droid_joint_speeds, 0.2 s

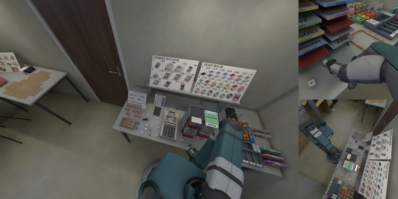R joints 0 91 132 -87 54, 344 38 116, 30 49 -82, 76 -64 -10, 0, tips 64 45 113, 21 48 122, 6 38 106. Torso joints 935. Base. Camera -2 218 1077, 46 36 -81, 62 -79 0

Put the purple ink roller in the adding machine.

[-0.09, -0.18, -0.07, 0.84, 1.32, 1.00, 0.000, 0.000, 0.000, 0.000, 0.000, 0.000, 0.000, 0.000, 0.000, 0.000, 0.000, 0.000, 0.00]
